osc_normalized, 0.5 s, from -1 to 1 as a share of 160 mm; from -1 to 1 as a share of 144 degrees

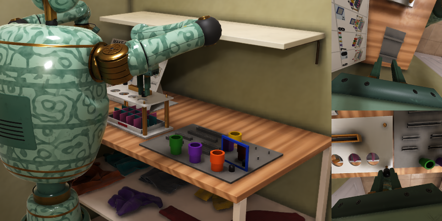R 370 -157 185, 1 0 -100, -14 -99 0, 19. L 589 288 227, -1 0 -100, -95 32 1, 27. Base. Camera -1055 -1008 685, 83 44 -33, 47 -88 -1

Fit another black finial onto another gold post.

[0.006, 0.004, -0.096, 0.003, 0.002, 0.000, 1.00, 0.000, 0.000, 0.000, 0.000, 0.000, 0.000, 0.52, 0.000, 0.000, 0.000]
